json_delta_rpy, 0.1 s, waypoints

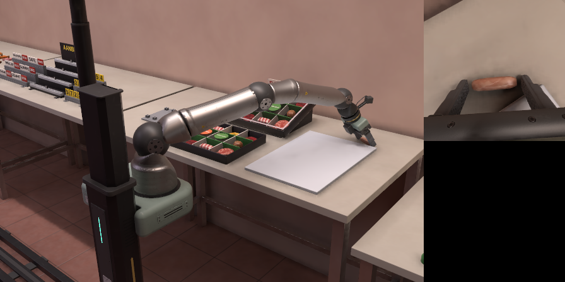R 821 -335 17, 50 -25 -83, -44 -90 1, 78. Base. Camera -831 -1109 762, 66 64 -39, 69 -72 -3

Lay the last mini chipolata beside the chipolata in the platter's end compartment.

{"arm": {"position": {"x": 0.1, "y": 0.0, "z": 0.2}, "rotation": {"roll": 0.2, "pitch": 0.0, "yaw": 0.7}, "grip": 0.66}, "base": {"forward": 0.0, "left": 0.6, "turn_left": 0.0}}
